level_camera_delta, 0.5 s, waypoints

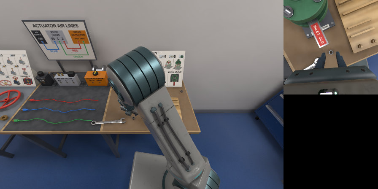R -59 668 424, 8 97 24, 94 0 -34, 34. Base. Camera 741, 0 75 66, 100 0 0

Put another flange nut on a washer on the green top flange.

R499527497501499499500 B500500500
